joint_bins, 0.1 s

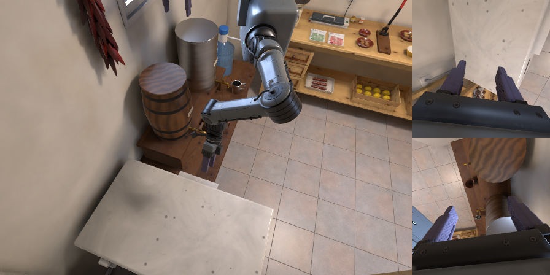R joints 155 4 -115 92 -64 65 -68, 393 21 1560, -1 4 -100, 92 -38 -3, 94. L joints 9 104 -46 131 -62 -47 -83, 261 571 1157, 18 55 -81, -42 -71 -57, 56. Torso joints 674. Base. Camera 274 1041 2077, -1 -56 -83, -100 0 1

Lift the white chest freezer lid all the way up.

128 128 128 128 128 128 128 255 123 108 126 121 118 104 138 152 128 128 128 128
